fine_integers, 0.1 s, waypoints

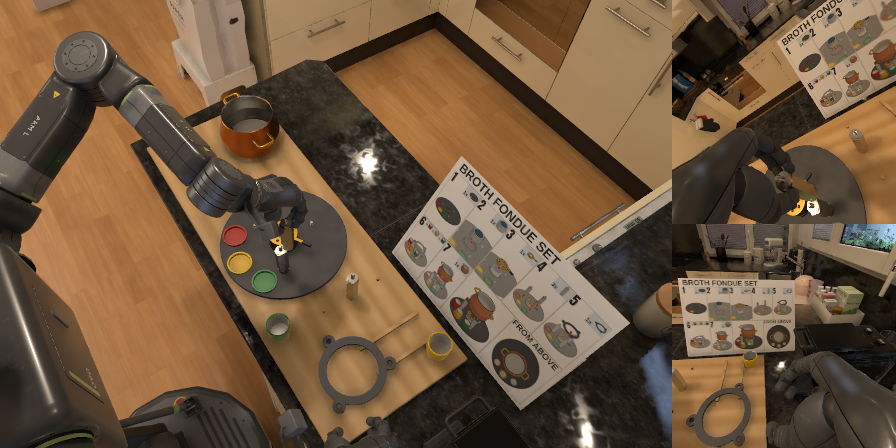R 366 -311 229, 22 48 -85, 91 -42 0, 35, tips 15 21 124, 24 71 125, 6 72 125, -10 40 66, -22 39 60. L 466 70 218, 0 -1 -100, -99 -16 0, 17, tips 16 -31 124, 24 -63 125, 6 -64 125, -10 -42 56, -22 -42 51. Base. Camera 244 -437 1074, 30 45 -84, 84 -55 0
36616,-31104,22913,-23319,-14810,-6680,3517,1489,2135,12445,2412,7149,12507,624,7154,12504,-985,3996,6611,-2152,3934,5970,46560,6982,21752,23825,-20338,58,1716,1570,-3144,12423,2418,-6305,12512,585,-6415,12538,-993,-4235,5620,-2179,-4162,5075,0,0,0

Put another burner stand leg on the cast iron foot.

36625,-31101,22893,-23374,-14814,-6666,3497,1503,2132,12442,2410,7154,12505,622,7083,12493,-989,4000,6592,-2132,3934,5972,45846,14541,21431,28195,-13767,-69,311,1559,-4418,12036,2259,-5928,12373,566,-5661,12238,-1024,-4175,5646,-2092,-4032,5187,-5,28,3
